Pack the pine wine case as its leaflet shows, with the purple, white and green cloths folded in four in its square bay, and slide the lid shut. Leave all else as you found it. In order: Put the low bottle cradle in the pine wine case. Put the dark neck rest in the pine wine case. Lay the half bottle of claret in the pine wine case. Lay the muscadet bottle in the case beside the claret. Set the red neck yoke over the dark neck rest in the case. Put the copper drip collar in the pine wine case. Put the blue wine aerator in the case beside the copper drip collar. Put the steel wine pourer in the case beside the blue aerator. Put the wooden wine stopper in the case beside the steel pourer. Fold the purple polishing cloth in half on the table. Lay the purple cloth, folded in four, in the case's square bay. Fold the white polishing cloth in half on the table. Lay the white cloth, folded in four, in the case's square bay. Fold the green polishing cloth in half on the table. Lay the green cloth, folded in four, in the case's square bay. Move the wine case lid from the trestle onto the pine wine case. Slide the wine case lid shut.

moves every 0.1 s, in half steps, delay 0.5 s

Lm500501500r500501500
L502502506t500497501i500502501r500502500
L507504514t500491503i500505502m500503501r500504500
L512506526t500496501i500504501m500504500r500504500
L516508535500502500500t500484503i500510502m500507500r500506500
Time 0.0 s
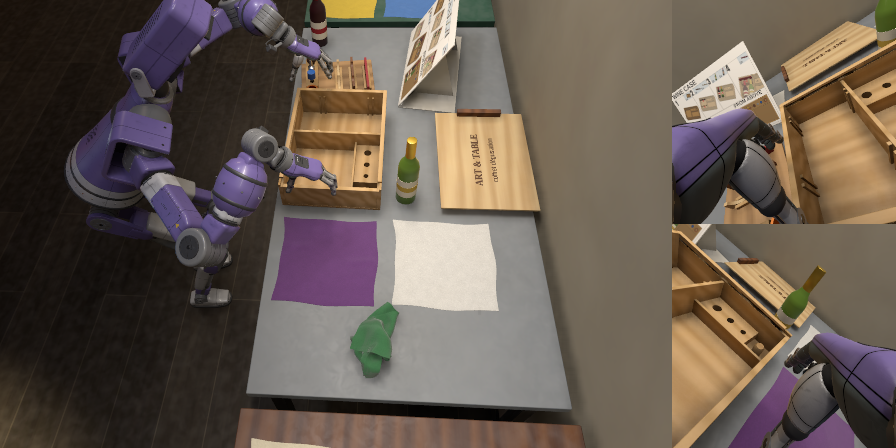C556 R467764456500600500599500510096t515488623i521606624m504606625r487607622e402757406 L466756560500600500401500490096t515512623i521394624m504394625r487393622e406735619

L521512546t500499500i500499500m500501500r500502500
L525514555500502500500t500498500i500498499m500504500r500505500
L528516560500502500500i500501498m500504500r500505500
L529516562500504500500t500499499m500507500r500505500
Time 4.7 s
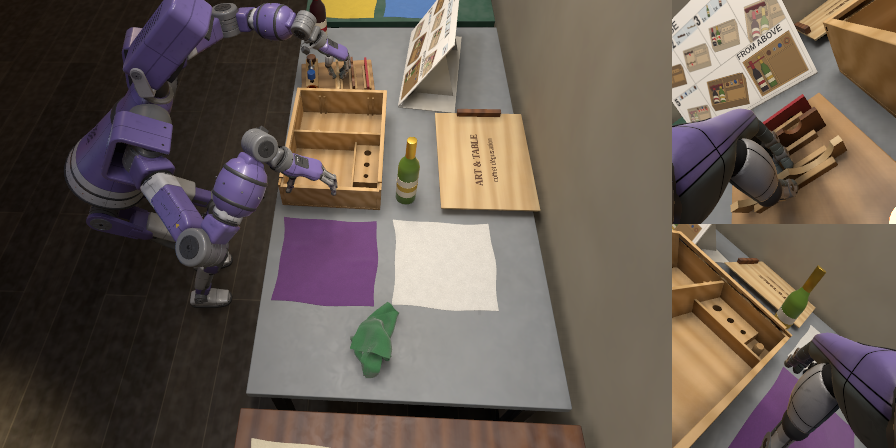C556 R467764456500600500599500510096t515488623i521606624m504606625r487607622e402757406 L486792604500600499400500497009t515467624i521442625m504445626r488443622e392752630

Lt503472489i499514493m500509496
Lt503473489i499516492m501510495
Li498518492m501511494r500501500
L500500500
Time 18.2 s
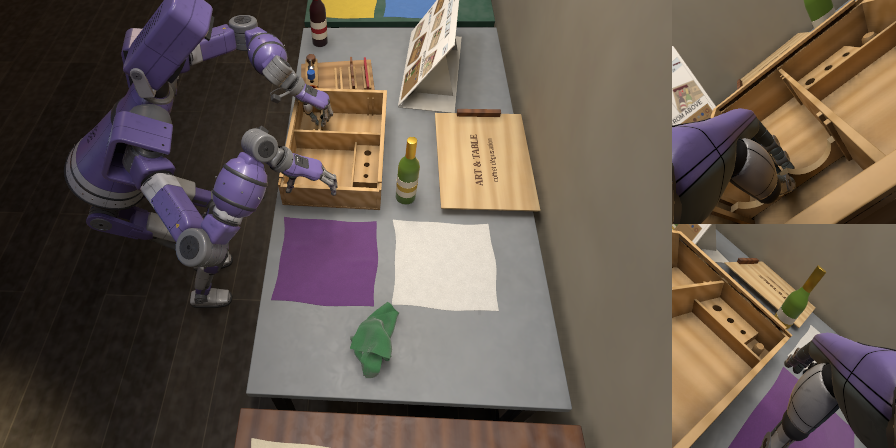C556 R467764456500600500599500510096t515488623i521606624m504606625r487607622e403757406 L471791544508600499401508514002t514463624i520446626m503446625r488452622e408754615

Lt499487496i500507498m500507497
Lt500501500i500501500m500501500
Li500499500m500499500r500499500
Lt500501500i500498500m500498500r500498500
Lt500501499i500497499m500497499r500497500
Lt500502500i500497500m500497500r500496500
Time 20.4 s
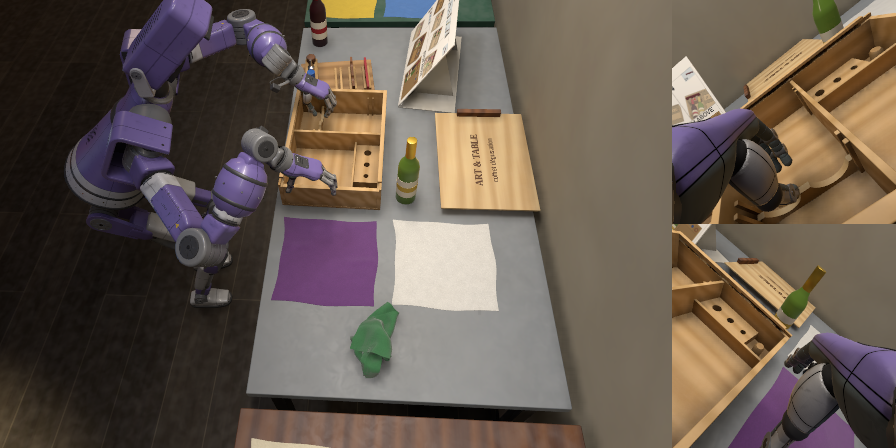C556 R467764456500600500599500510096t515488623i521606624m504606625r487607622e402757406 L473776546508600499401508514025t515473624i521434625m504433625r488433622e409745615

hold
hold
hold
Lt500504501i500495502m500498501r500501499
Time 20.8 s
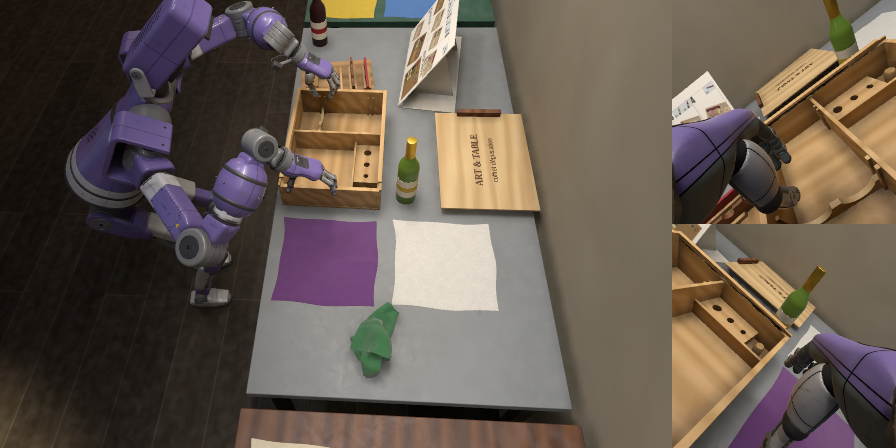C556 R467764456500600500599500510096t515488623i521606624m504606625r487607622e402757406 L475763549508600499401508514030t515475624i521431625m504431625r488430622e410741615

Lt500515502i501483503m501488502r500512493
Lt500527501i502472501m502475502r501526476
Lt500531499i502472498m502468500r502528456
Lt501523497i502480496m502474498r501518457
Lr500504471
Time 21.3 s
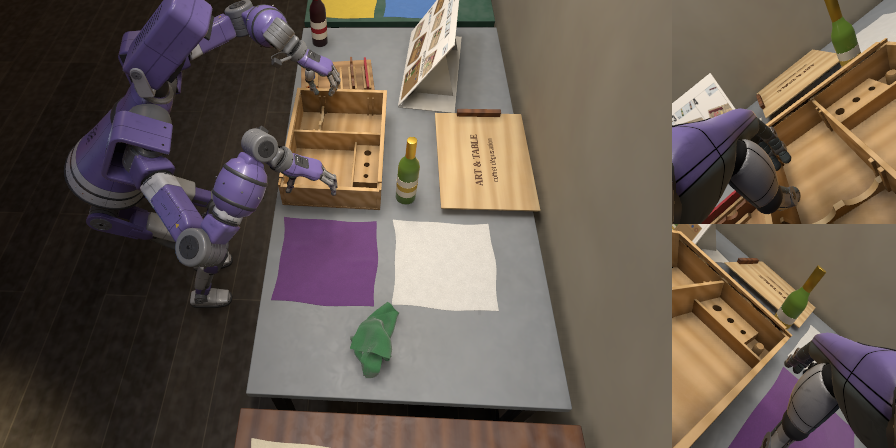C556 R467764456500600500599500510096t515488623i521606624m504606625r487607622e402757406 L475763549508600499401508514031t515476624i521429625m504431625r488431621e410741615

Lr501500489
Li500497499r501499495
L501500502t500499500i500497499m500501500r501499497
L506500508
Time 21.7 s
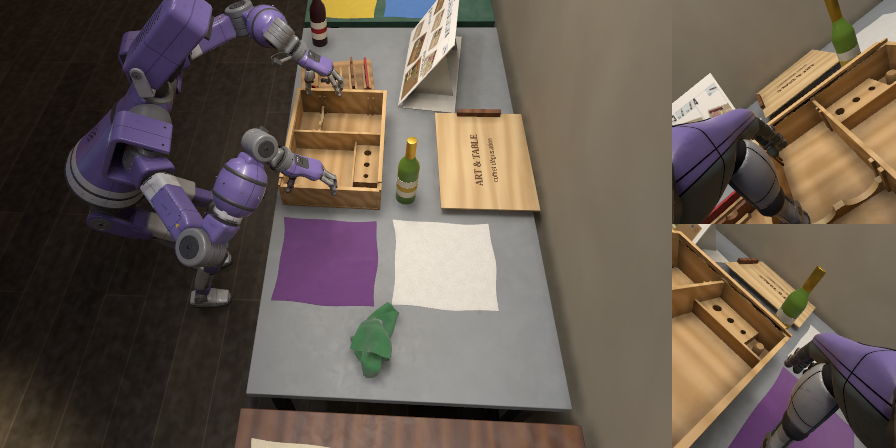C556 R467764456500600500599500510096t515488623i521606624m504606625r487607622e402757406 L475763549508600499401508514094t515507624i523397625m506399627r489461580e410741615

L508502519499498498500t500497501i500501500m500503500e491498511
L513502530m500503500e485496517
L517502539502496499500t500495501i500501500
L520502549502494499500i500500499m500505500
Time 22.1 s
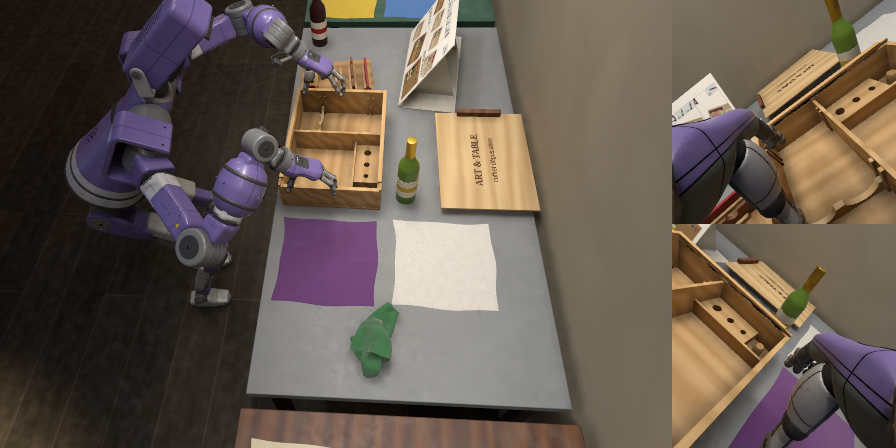C556 R467764456500600500599500510096t515488623i521606624m504606625r487607622e402757406 L475763549508600499401508514096t515511623i524397625m506394625r490460567e410741615

L524502558499494498500t500495500i500499499m500505500
L525502563499494498500t499496500i501498499m500505500
L524504561t499496500i501500498m500505500
L525504563500494500500t500495500i501503498m500505500
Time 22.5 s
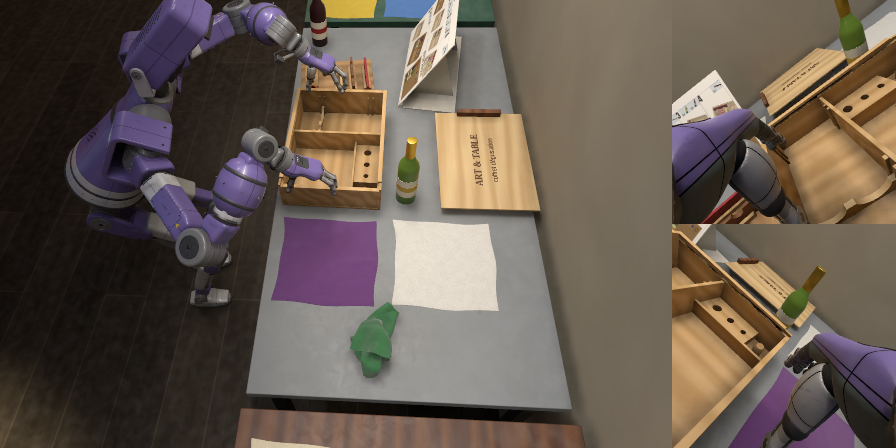C556 R467764456500600500599500510096t515488623i521606624m504606625r487607622e402757406 L478763556509600499401509512094t515508624i523402627m506397625r490460566e407740618

L524502561499494498500t500493500i500494498m500507500
L524502561501494497500t500496500i500490499
L525502563502494499500t500494500m500507500
L527502562502494499500e491494508
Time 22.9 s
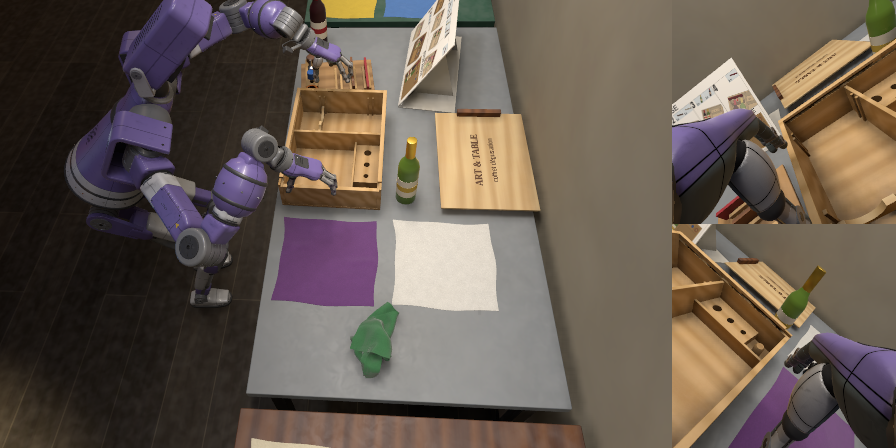C556 R467764456500600500599500510096t515488623i521606624m504606625r487607622e402757406 L484764569510600499401510508084t515502625i524404627m506403625r490460566e403742622

L527502562499494498500t500494500m500507500
L524502561499494498500t500491500
L525506563501494497500t500494500m500507500
L524516558501494497500t500491500m500507500
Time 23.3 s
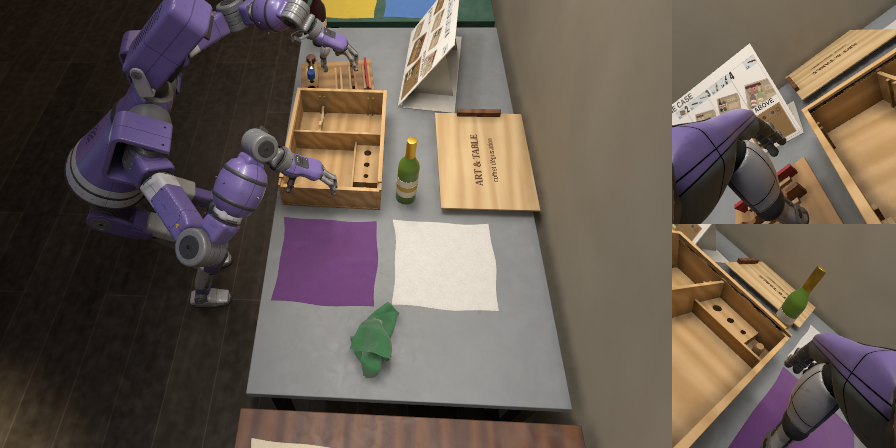C556 R467764456500600500599500510096t515488623i521606624m504606625r487607622e402757406 L489764582511599500401511504078t515496625i524396625m506410625r490460566e401743624

L522526551500494500500t500491500m500507500
L515544538500496500500t500491500m500505500
L507558522t500492500m500505500
L503554508t500498500m500505500
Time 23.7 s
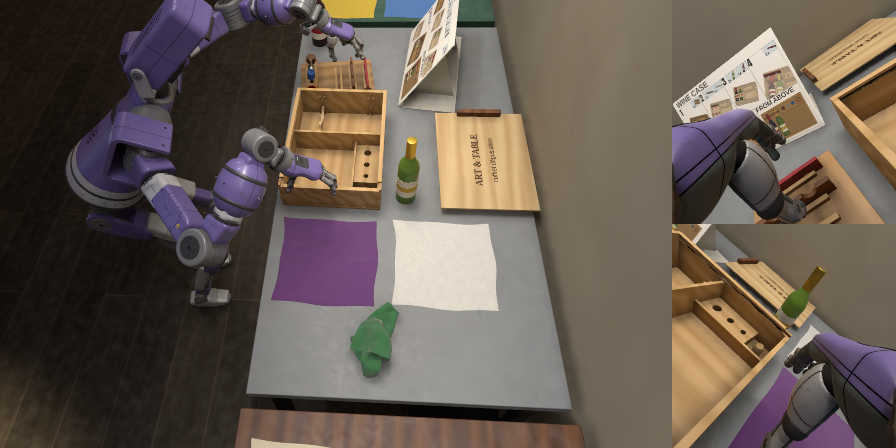C556 R467764456500600500599500510096t515488623i521606624m504606625r487607622e403758406 L495765598512599500401512499064t515487625i524398625m506419625r490460566e399742625

L501548502t500498500m500505500
L499536498t500498500m500505500
L499524498m500504500e497500502
L500512500t500500499m500501500e498496501
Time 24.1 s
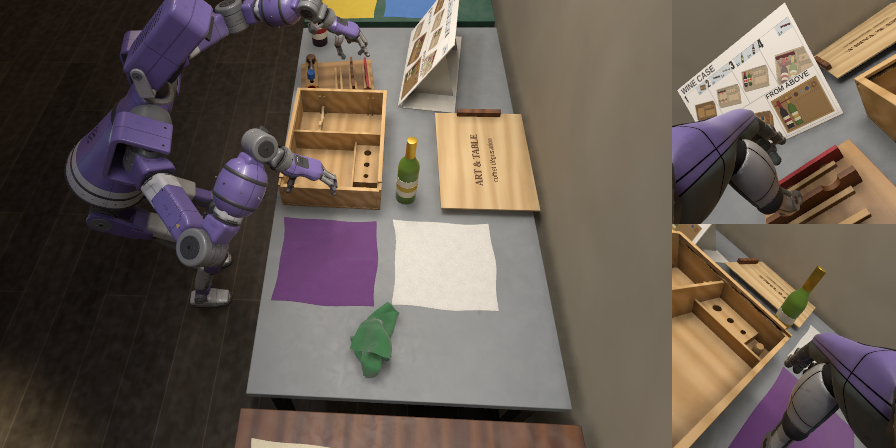C556 R467764456500600500599500510096t515488623i521606624m504606625r487607622e403758406 L498775605512599500401512497050t515477625i524398625m506426625r490460566e399746626

L500502500t500494499i500503501m500503499r500500499
Lt499500500i500501500m500501500
Lt500499500i500505500
Li500508499
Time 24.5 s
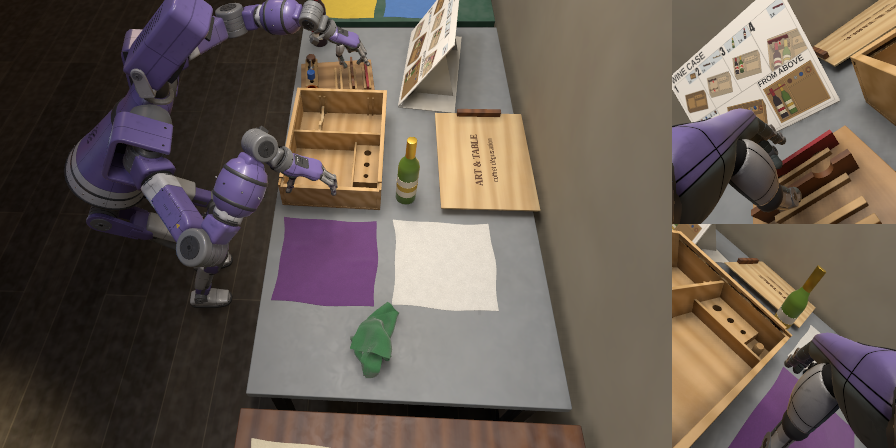C556 R467764456500600500599500510096t515488623i521606624m504606625r487607622e403757406 L498782605512599500401512497046t515475625i524398625m506432625r490460566e398749626

Lr500500501
hold
Li500505499
Li500510500
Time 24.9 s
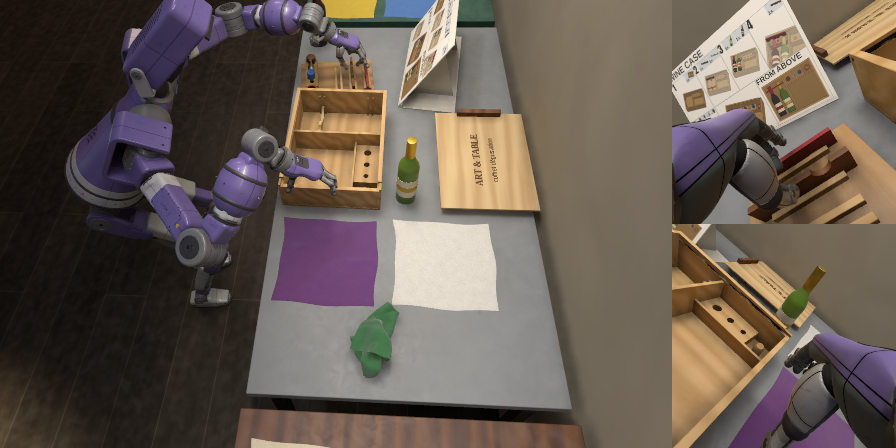C556 R467764456500600500599500510096t515488623i521606624m504606625r487607622e402757406 L498782605512599500401512497040t515474624i523404627m506433625r490460566e397749626

Li500512500
Lt500503500i500511500
Li500512500
Li500512500
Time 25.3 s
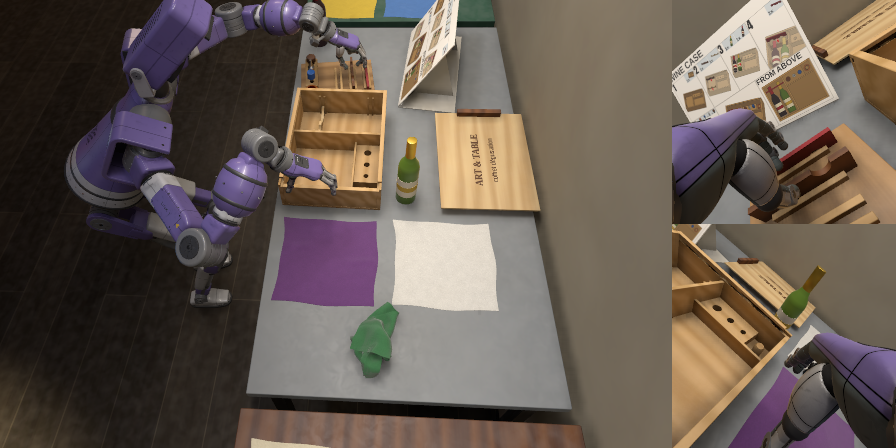C556 R467764456500600500599500510096t515488623i521606624m504606625r487607622e402757406 L498782605512599500401512497038t515474624i523409625m506433625r490460566e397749626

Lt501491498i500502499m500504498r500500499
Lt502479495i499504499m500509497r500500497
Lt500497500i500504500m500501500r500501500
Lt499504502i500503501r500500501
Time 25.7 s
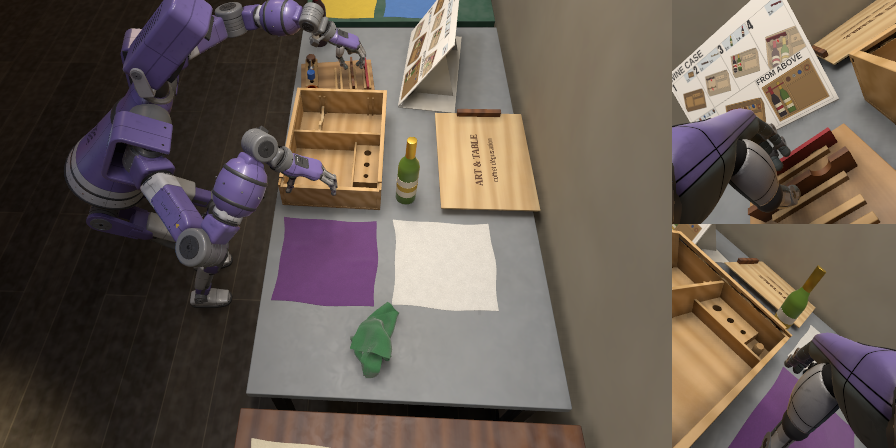C556 R467764456500600500599500510096t515488623i521606624m504606625r487607622e402757406 L498782605512599500401512497032t515475624i523424626m506433625r490460566e397749626

Li501503501
Lt500499500i500501499m500501500r500500499
Lt500501500i500502499m500500501r499500500
Li500501500r499500500
